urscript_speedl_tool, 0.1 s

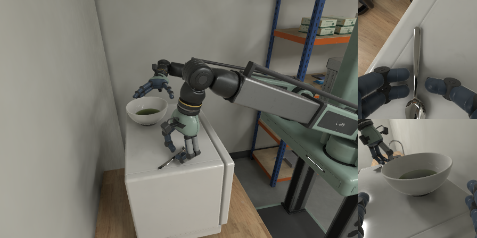R -113 365 806, -12 19 -97, -99 8 13, 126, tips 0 -75 146, 12 74 147, -12 74 147. L -22 408 493, -25 97 -2, -67 -16 73, 17, tips 0 17 129, 12 -17 130, -12 -17 131. Camera 420, -2 51 86, 100 3 0

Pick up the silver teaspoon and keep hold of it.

speedl(in_tool([0.000, 0.000, 0.000, 0.00, 0.00, 0.00]), a=5) # right
rq_move(0) # right
set_thumb([0.000, 0.000, 0.000]) # right
set_index([0.000, 0.000, 0.000]) # right
set_middle([0.000, 0.000, 0.000]) # right
speedl(in_tool([-0.003, 0.003, 0.020, 0.02, -0.06, -0.02]), a=5) # left
rq_move(220) # left
set_thumb([0.000, 0.000, 0.000]) # left
set_index([0.000, 0.000, 0.000]) # left
set_middle([0.000, 0.000, 0.000]) # left
